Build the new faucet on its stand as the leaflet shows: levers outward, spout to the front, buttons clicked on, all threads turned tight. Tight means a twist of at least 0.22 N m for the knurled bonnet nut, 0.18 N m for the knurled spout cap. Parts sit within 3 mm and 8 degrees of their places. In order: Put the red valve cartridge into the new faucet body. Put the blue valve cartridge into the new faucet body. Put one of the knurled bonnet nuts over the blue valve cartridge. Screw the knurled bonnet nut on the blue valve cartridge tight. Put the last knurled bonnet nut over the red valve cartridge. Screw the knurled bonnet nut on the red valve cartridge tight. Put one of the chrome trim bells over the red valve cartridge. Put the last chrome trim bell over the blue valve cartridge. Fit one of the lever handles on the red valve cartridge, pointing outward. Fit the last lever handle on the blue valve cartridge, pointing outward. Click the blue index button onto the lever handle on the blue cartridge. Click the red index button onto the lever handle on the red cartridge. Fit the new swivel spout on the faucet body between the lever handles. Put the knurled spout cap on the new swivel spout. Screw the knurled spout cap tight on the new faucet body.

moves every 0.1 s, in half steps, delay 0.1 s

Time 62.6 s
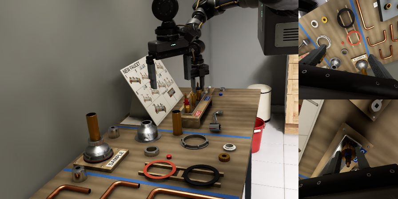C519 R551618600500600500591500542036e571522650 L512562459500600500414500449110e524475402

R500500500500524500500
hold
hold
hold
R500500500500504500514
hold
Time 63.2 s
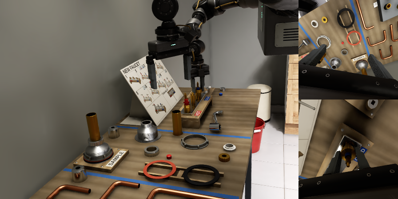C519 R551618600500600500594500534036e571522650 L512562459500600500414500449110e524475402

hold
hold
hold
hold
R501488504 L506508504500500500460
R504470507 L513520513500502500460
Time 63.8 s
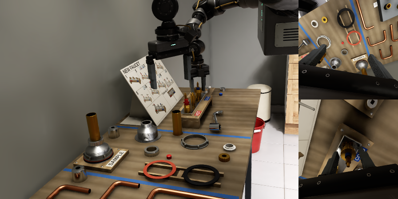C519 R551618600500600500595500533050e571522650 L512562459500600500414500449110e523475402

R506440517e509448516 L523542526500506500460
R511410528e516408522 L537564541500508500460
R513384538e532388532 L549586551500510500469
R514370544e544372530 L559600558500510500500
R518366547e561378532 L566606552500512500500
